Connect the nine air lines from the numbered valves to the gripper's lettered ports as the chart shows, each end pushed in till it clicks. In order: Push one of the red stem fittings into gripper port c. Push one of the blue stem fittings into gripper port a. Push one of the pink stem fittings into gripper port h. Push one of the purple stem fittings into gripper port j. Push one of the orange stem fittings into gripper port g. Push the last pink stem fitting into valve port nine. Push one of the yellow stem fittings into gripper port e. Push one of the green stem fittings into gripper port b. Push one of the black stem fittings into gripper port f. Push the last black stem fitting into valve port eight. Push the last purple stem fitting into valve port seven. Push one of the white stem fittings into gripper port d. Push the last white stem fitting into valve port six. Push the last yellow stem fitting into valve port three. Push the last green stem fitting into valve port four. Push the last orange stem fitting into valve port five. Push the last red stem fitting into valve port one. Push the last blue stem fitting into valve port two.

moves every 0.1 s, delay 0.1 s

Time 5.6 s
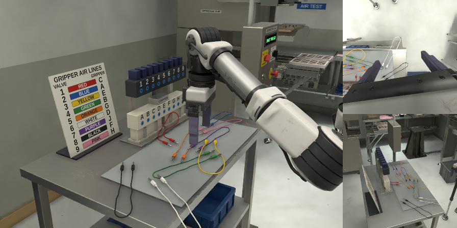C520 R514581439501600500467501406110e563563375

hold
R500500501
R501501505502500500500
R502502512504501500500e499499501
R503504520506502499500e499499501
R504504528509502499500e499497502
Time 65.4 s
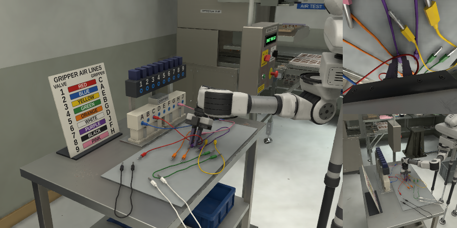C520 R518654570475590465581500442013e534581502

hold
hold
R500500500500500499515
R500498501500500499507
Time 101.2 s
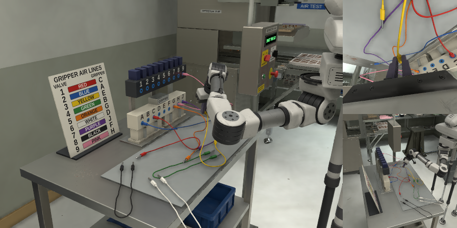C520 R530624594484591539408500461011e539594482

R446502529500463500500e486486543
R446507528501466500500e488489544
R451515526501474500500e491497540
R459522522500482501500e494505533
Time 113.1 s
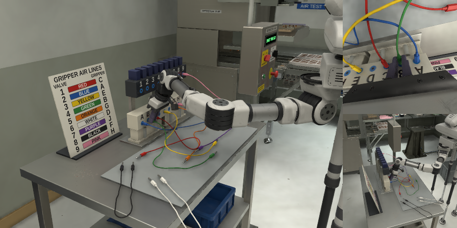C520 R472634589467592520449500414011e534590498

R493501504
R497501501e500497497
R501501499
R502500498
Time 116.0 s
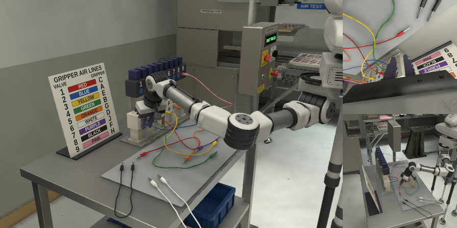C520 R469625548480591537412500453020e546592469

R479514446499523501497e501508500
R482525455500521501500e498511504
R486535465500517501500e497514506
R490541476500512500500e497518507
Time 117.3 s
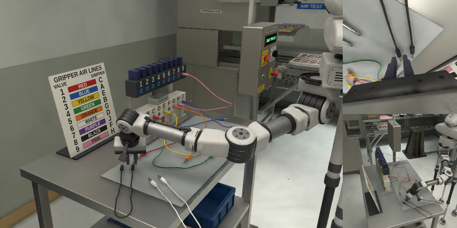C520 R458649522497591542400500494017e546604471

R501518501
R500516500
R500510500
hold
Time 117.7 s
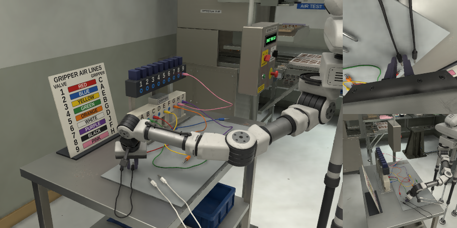C520 R459655522497591542400500494017e547607471

hold
R500501500500500500483
hold
hold
hold
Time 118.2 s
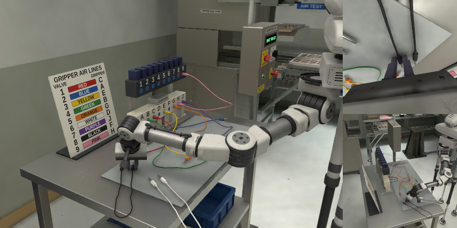C520 R459655522497591542400500494014e547607471

hold
hold
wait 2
R500486501
R501470501e498483498
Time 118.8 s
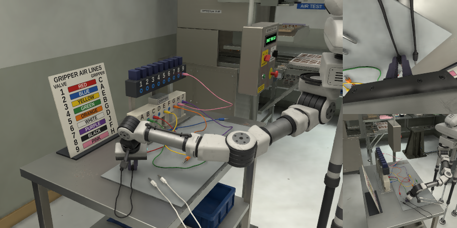C520 R459655522497591542400500494012e547607471

R502451502e497473497
R504442504e496470498
R512439511500498500500e501472494
R522445519500494499500e508479487
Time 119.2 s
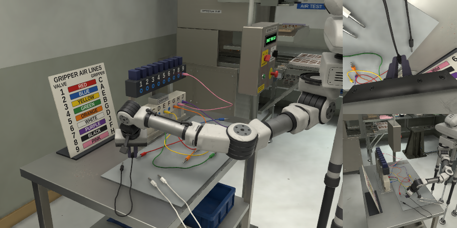C520 R459639523497591542400499493011e546599470

R535463528500490499500e514489480
R545481535501486499500e518498476
R551494540501485500500e518503478
R552499542501484499500e515502482
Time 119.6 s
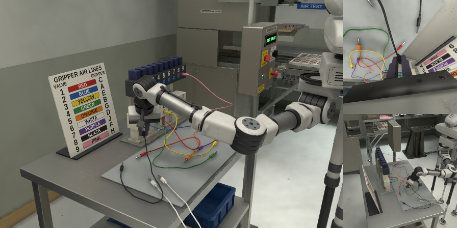C520 R472623533491591541402499480011e551593463

R552500543501485499500
R552501542501484499500
R552500542501484500500
R553501542501484499500e496489503
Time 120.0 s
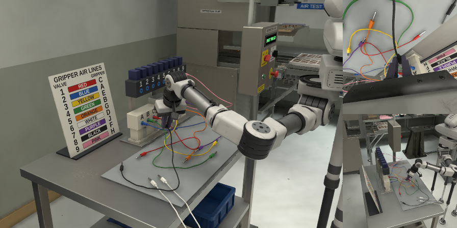C520 R492623550483591538409499459011e556593458

R552500543501485499500e490485510
R551500543501485499500e485483518
R548501546501484499500e477483529
R542502550500484499500e471482541
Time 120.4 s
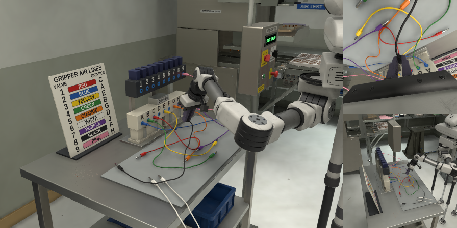C520 R513623566474591534420499440011e552588461

R530501557500484499500e465480557
R517501562501485499500e467481567
R497501563501487499500
R480503560501490499500
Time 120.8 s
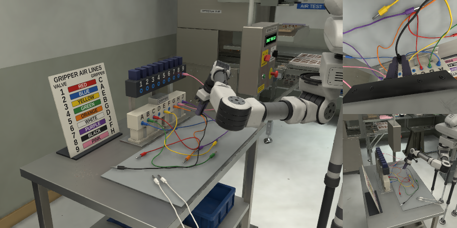C520 R525623588468591527435500424011e540580482

R468504556501492500500
R464507552501493500500e489501554
R465514543500495500500e494503543
R467520533
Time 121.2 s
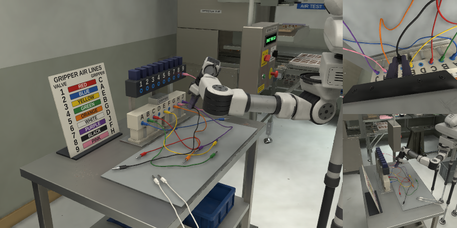C520 R515625611465591523445500417011e533579507

R473523521501499501500
R480520513
R489513506
R495505502500500500500
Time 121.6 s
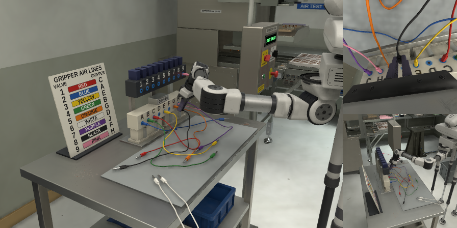C520 R505633621464591522447500415011e532583518

hold
hold
R500500499
hold
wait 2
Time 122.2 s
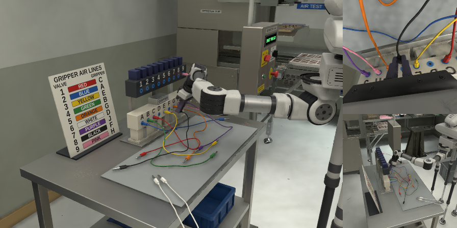C520 R503634622464591523447500415011e532584518

R500501500
hold
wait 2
R498499501500499500500
R496498502500498501500
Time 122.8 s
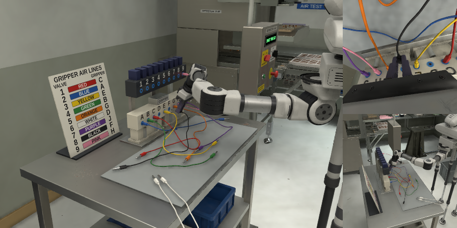C520 R503635622464591522447500415011e532584518

R495498503
R496500503
R495500503
R494500504
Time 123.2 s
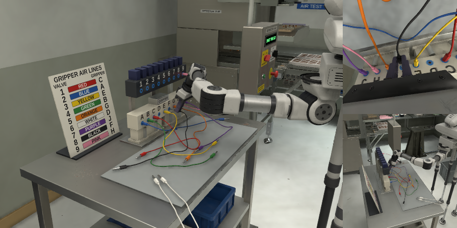C520 R502634623463590522448500414011e532584520

R492500505
R490500506
R488500507
R487500508e500498509
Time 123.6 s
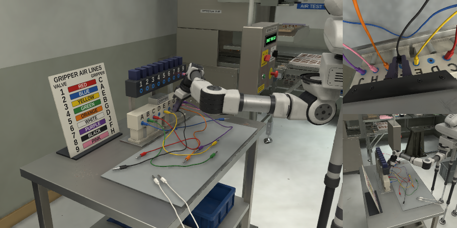C520 R499634624463590522448500414011e532585522

R485500509e501497508
R485501509501500501500
R488501507
hold
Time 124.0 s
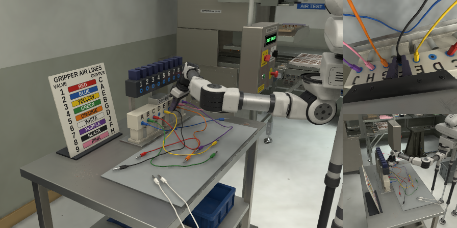C520 R495634627464591521448500414011e532584525

R497500501
R501500499
R502500498
hold
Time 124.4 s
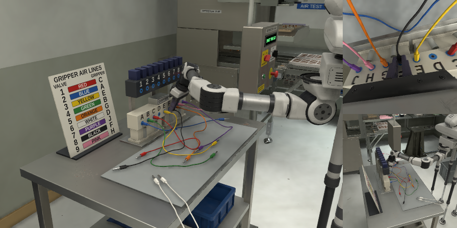C520 R495634627464591522448500414011e532584525

hold
R500499500
R500499500500500500500
hold
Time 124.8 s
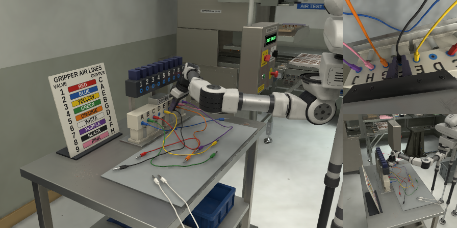C520 R495634627463590522448500415011e532585524

hold
R501499499500500500514
R501499499500500500512
hold
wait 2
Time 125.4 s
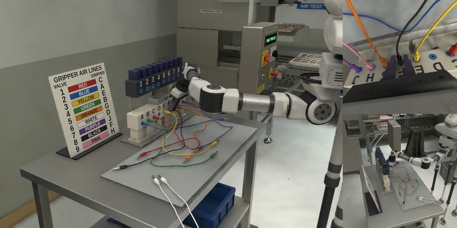C520 R495634627463590522448500415023e532585524

R507494496
R515486490
R519478477500497501500
R515476465500494500500e502483468
